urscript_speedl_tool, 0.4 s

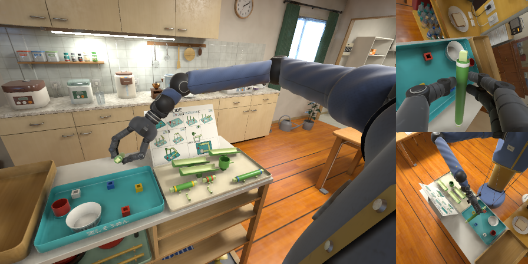R -276 397 575, -60 71 -37, -78 -63 6, 19, tips 0 -22 176, 15 20 177, -15 19 178. Base. Camera 595, 2 44 90, 100 -5 0

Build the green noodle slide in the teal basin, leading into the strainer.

speedl(in_tool([0.005, 0.219, 0.110, -0.45, 0.47, 1.27]), a=5)
rq_move(248)
set_thumb([0.000, 0.000, 0.000])
set_index([0.000, 0.000, 0.000])
set_middle([0.000, 0.000, 0.000])
set_base([0.000, 0.000, 0.000])
